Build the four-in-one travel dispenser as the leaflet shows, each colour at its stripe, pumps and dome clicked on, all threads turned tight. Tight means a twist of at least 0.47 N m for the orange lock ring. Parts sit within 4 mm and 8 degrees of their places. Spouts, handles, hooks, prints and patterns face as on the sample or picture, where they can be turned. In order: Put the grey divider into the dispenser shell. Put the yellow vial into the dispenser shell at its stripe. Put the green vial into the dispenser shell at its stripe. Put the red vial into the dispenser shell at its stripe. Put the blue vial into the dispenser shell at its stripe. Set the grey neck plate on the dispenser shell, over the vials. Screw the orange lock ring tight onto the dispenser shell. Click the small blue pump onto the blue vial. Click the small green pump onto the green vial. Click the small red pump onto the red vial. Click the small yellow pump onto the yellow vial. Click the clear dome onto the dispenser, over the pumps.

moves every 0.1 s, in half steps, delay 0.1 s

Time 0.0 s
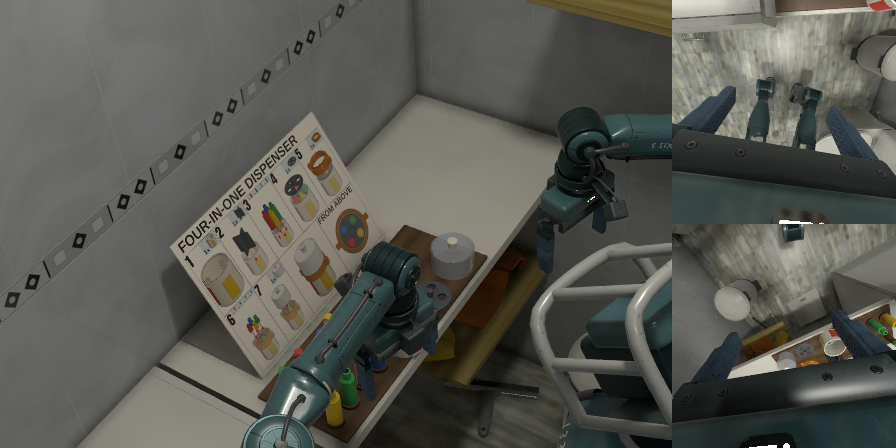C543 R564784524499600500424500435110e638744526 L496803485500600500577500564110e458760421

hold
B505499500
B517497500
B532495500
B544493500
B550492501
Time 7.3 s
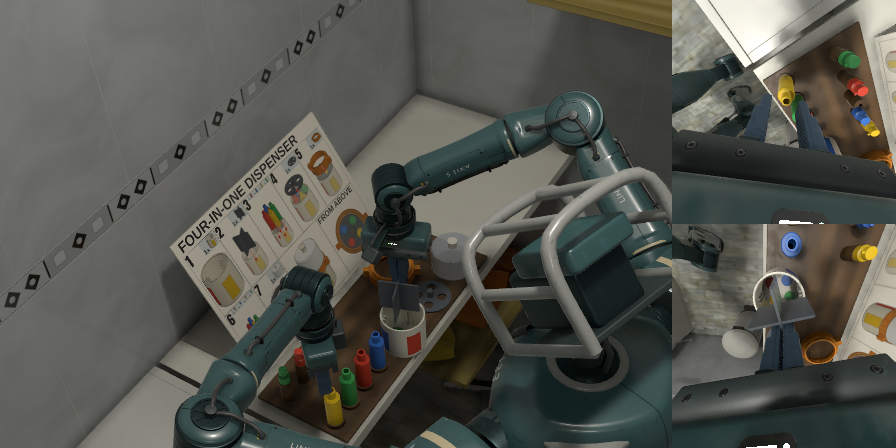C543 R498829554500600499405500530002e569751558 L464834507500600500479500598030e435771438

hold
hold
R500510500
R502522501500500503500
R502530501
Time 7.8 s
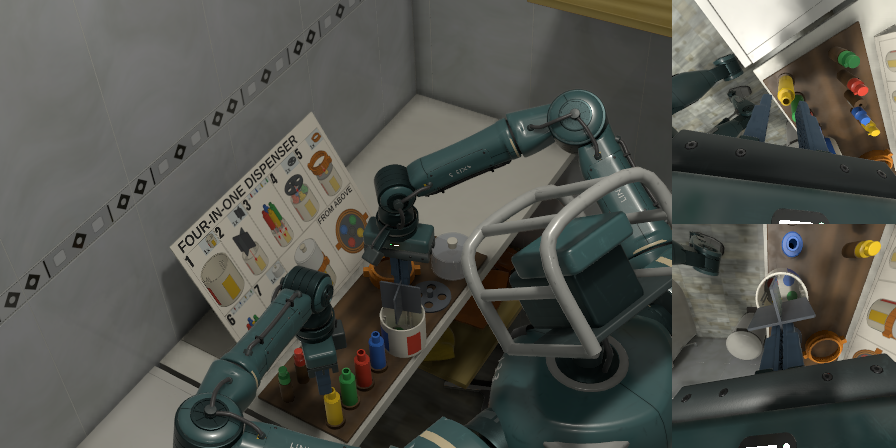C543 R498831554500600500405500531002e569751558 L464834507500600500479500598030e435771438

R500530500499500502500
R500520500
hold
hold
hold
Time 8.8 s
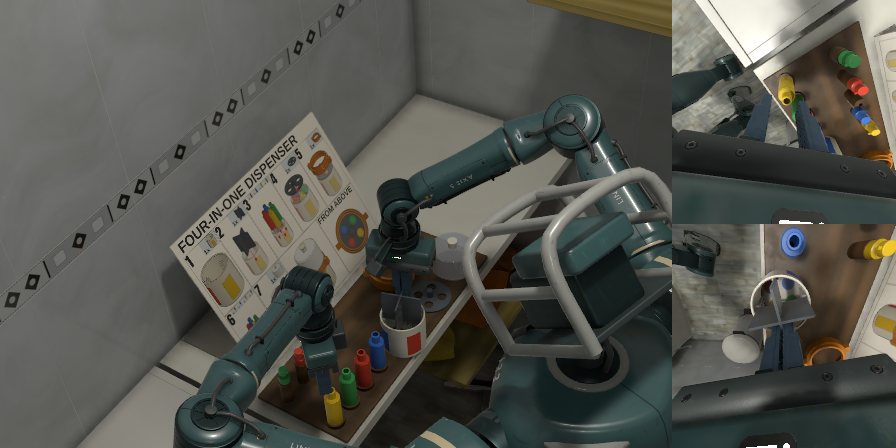C543 R498837555499600501405498530002e568754559 L464833507500600500479500598030e435771439

R502578501e489552519
R503588502e490550517
R502588504
R499540502
hold
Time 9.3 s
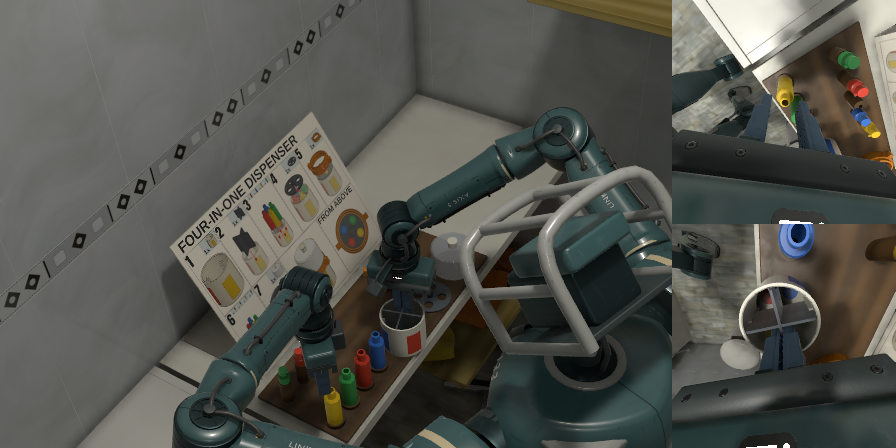C543 R498850555499600498405500530002e566763562 L463834507500600500479500598030e435771439

hold
R499500502
hold
R500498500500500500514
hold
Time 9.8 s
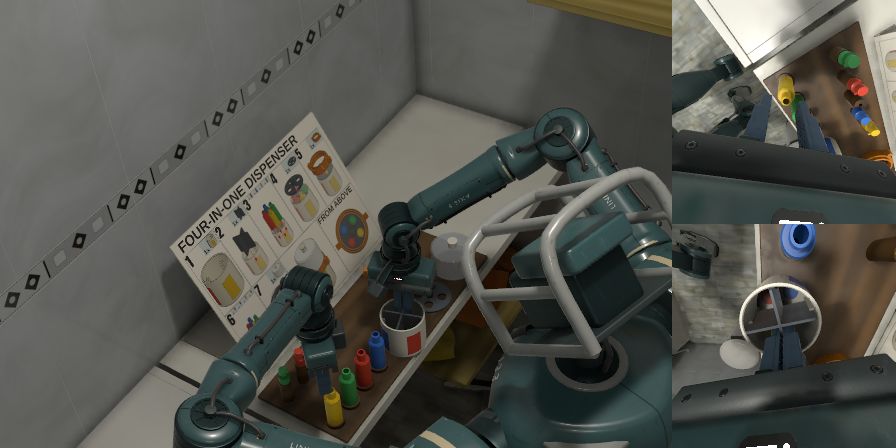C543 R498850554499600499405500530003e566762562 L464834507500600500479500598030e435771438

hold
hold
R502498501 L502502501
R502484501 L505508503
R500466503 L510514507500498500500
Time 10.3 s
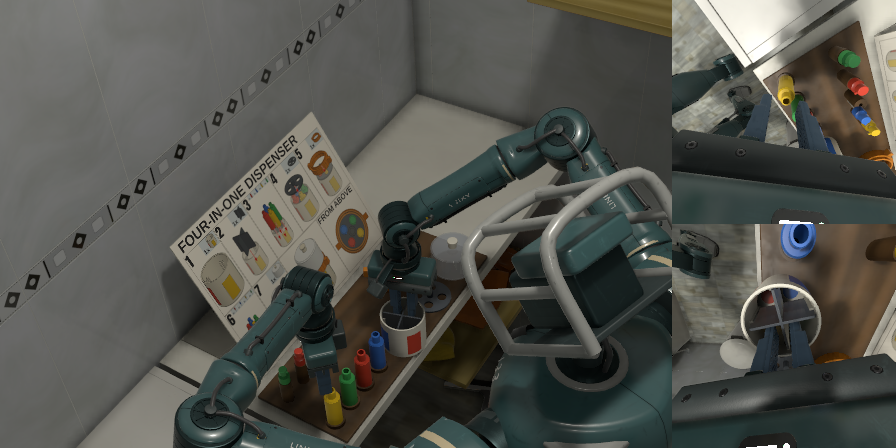C543 R498848555499600499405500530016e567762562 L464834507500600500480500598030e435771439

R507450510 L511516508
R520444524501502498500 L510516507
R546462552501506498500 L507510505
R570490577500510500500
R581504590500510500500e587524530
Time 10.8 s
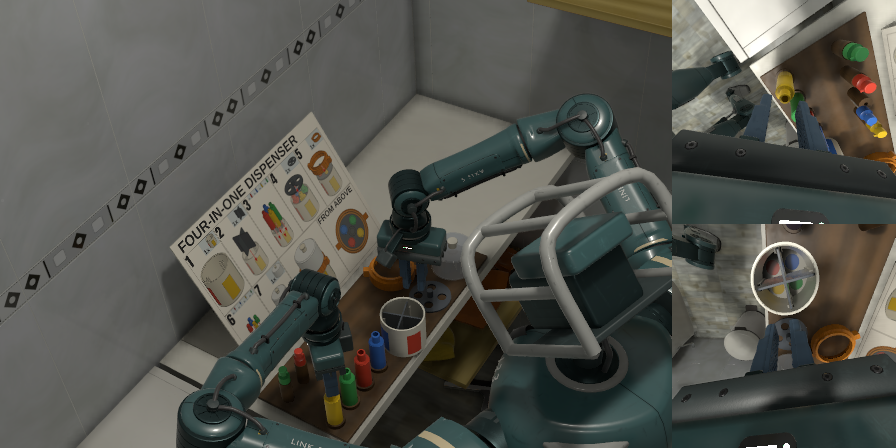C543 R508838566499600499406500534016e579758565 L466837509500600500479500598030e435772442

R583506591500508500500e581526524
R582506592501510498500e578532518
R578502590501510498500e571536514
R578504587501508498500e561526507
R572504578501508498500e548516502
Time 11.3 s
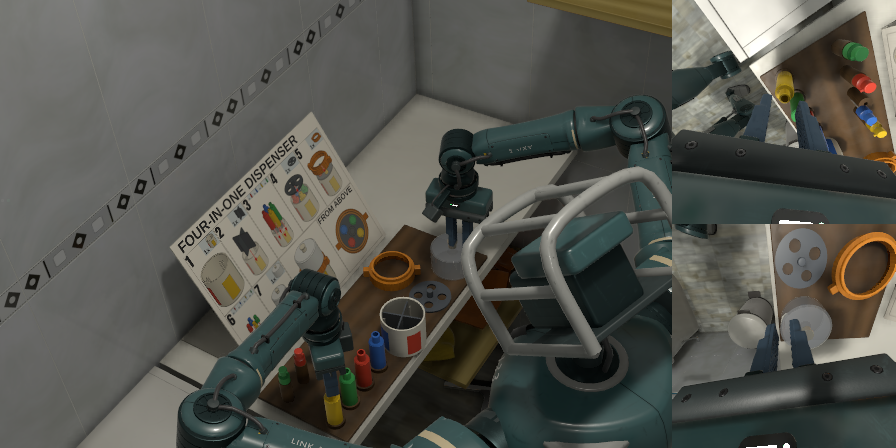C543 R530839591500600500409500542016e600766570 L466837509500600500479500598030e435772442

R552502559e532512500
R532502535500504500500e517506500
R514502518
hold
hold
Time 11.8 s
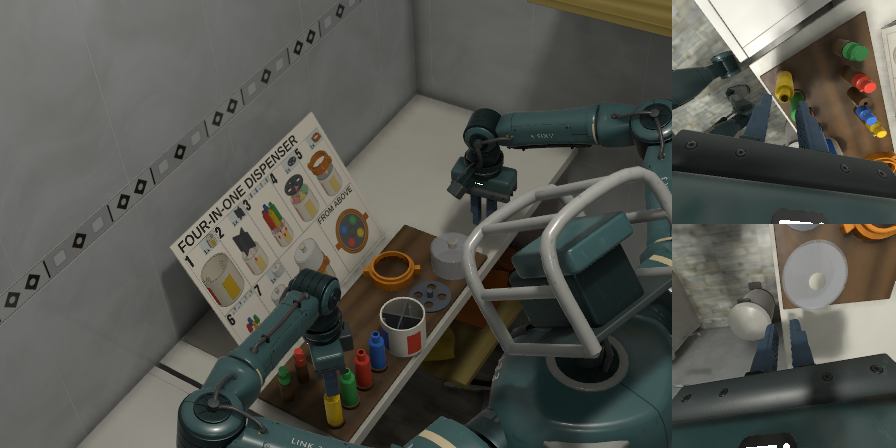C543 R538839600500600500411500545016e605768570 L466837509500600500479500598030e435772442

hold
hold
L500514500
L499528502
L499532502
L500530500
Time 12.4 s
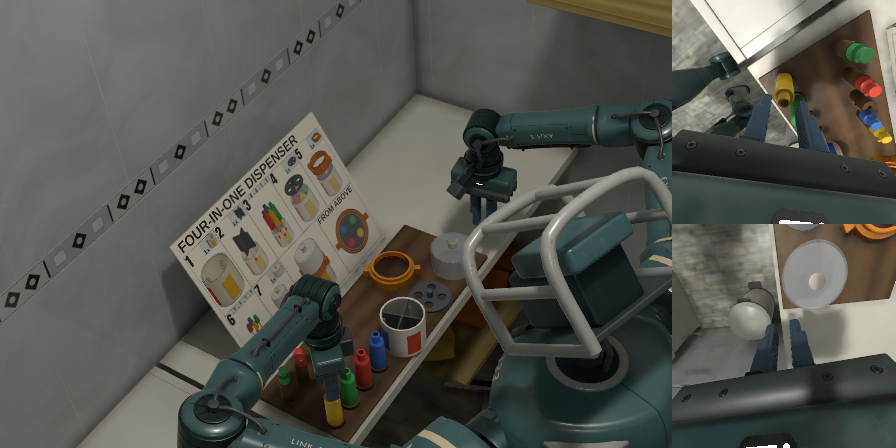C543 R538839600500600500411500545016e605768570 L466842509500600500479500598030e435775442

L500520500
hold
hold
hold
L498498499500500500481
hold
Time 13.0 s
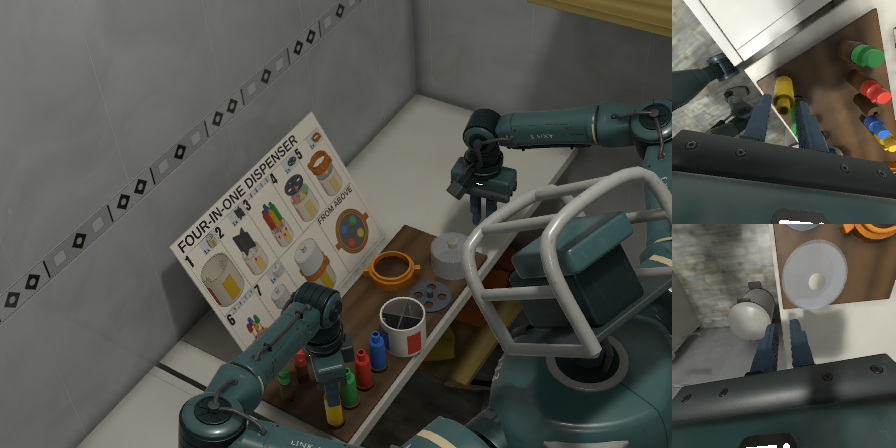C543 R538839600500600500411500545016e605768570 L466845509500600500479500598027e435776443

L500500500
hold
hold
hold
L500494500e503488502
L500480500e503484500
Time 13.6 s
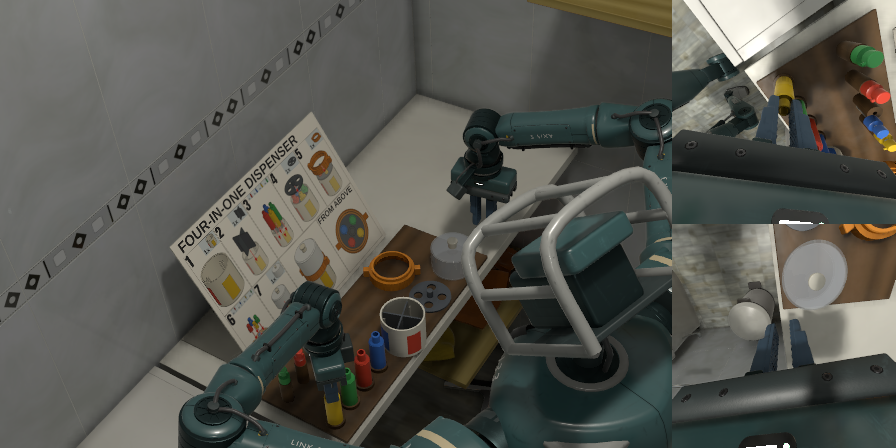C543 R538839600500600500411500545016e605768570 L466844509500600500479500598014e435775443

L502454501e504478498
L502428504
L509410511500498500500
L518404523500496500500
L534428542500494500500
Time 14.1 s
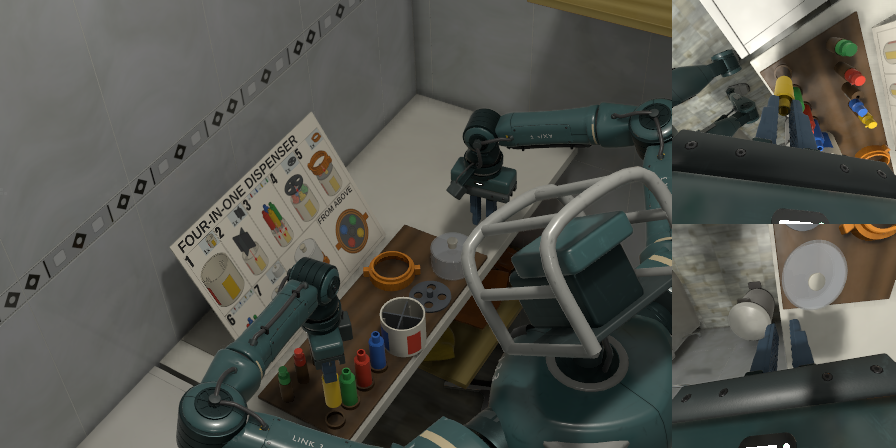C543 R538839600500600500411500545016e605768570 L467827511500600500478500597014e437766443

L554468565502490501500e538474574
R500500500 L569494583502486501500e550484592
L573502587500484500500e556496594
L573502587501484498500e562498588
L572502585503486500500
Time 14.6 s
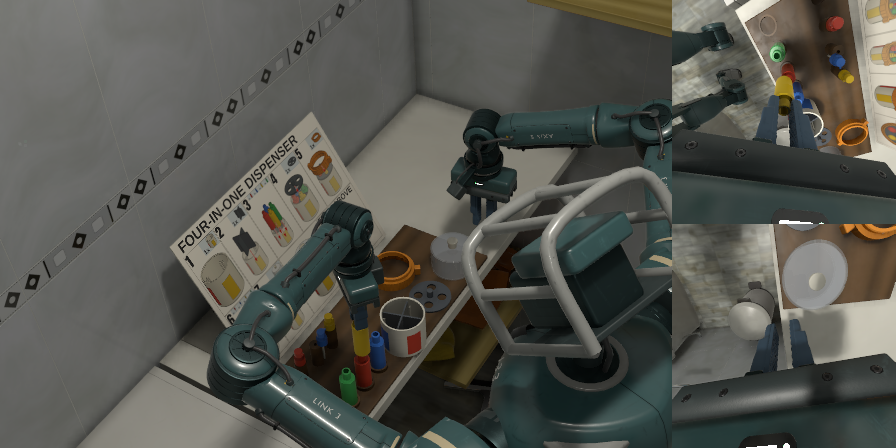C543 R538839600500600500411500545016e605768570 L484820531500600500466500594014e451762467

L569506583503486500500
L565514578503486500500
L552516561502490501500
L533512540502494501500
L517508522503496500500
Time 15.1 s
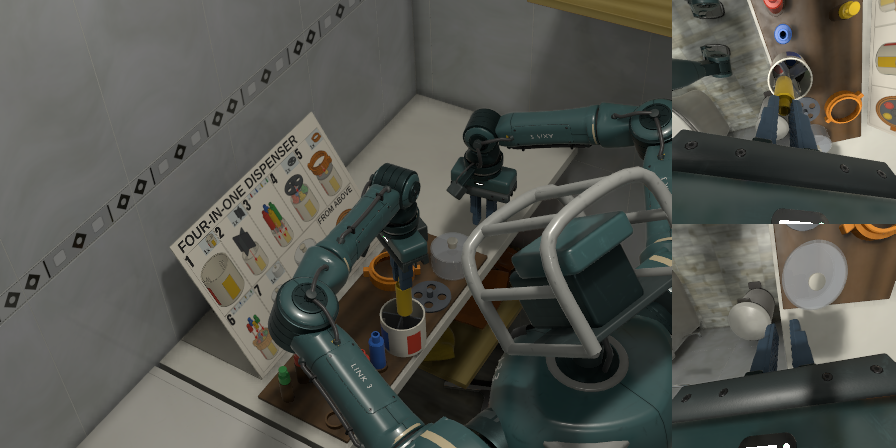C543 R538839600500600500411500545016e605768570 L500822551500600501456499590014e468766484

L506504509
hold
hold
hold
L499510502498500499500
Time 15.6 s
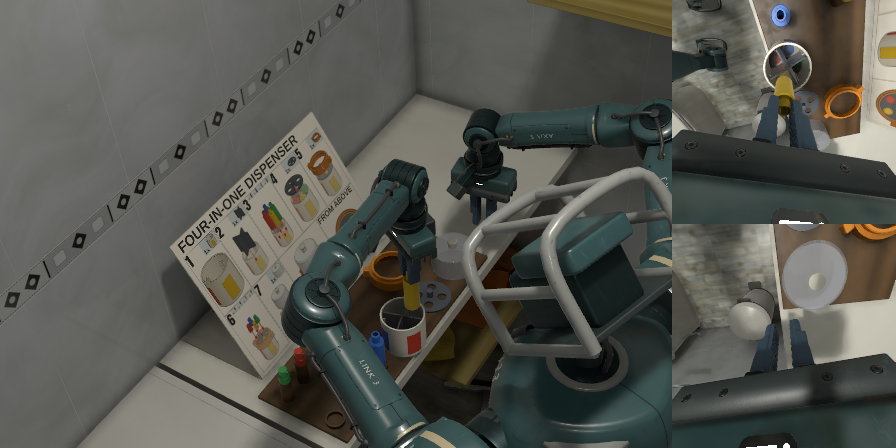C543 R538839600500600500411500545016e605768570 L502823553500600502455498589014e469767485

L501520506
L501530506e505508506
L503538502
L503556500
L501572498
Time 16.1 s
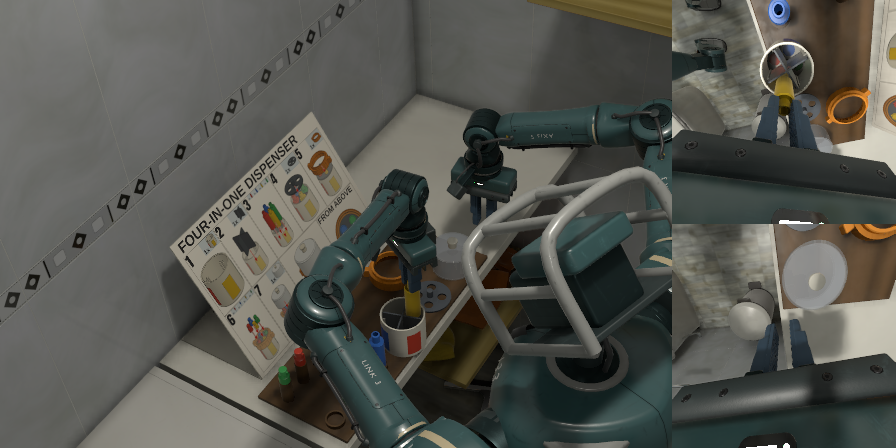C543 R538839600500600500411500545016e605768570 L502833554501600501455499589014e469771486

L500562500
L500544500498500499500
L500522500
hold
L500500500
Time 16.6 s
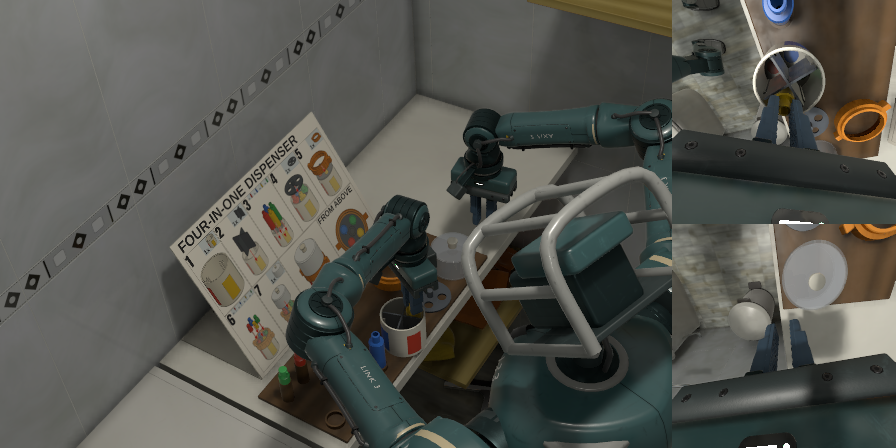C543 R538839600500600500411500545016e605768570 L502843554501600500455500589014e469777487

hold
L500500500500500500516
hold
hold
hold
L500498500
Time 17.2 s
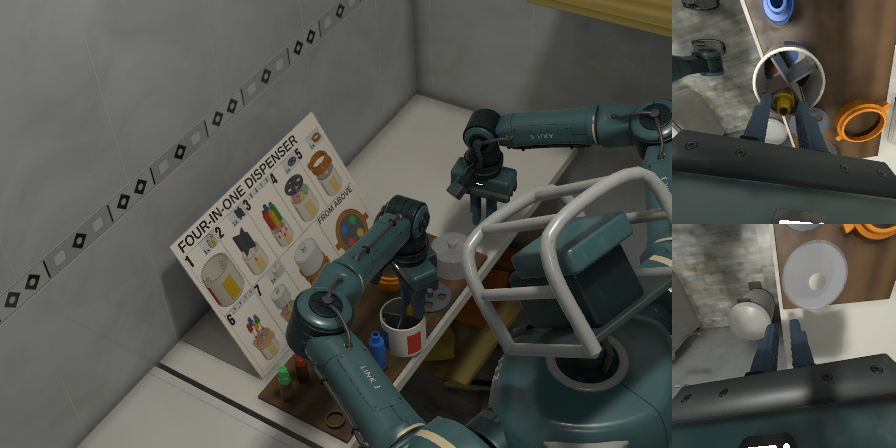C543 R538839600500600500411500545016e605768570 L502843554501600500455500589030e469777487

L500486500
L495474497
L479472478
L461474455e452470461
L443484435e435470444
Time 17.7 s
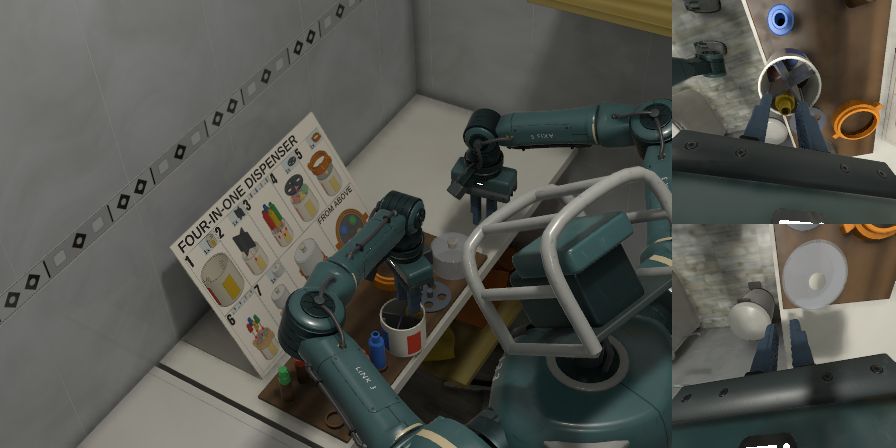C543 R538839600500600500411500545016e605768570 L498838549501600501455500589030e463772483

L431496421499500502500
L427502416
L429502417
L432502422e445492422
L441502431e458490428
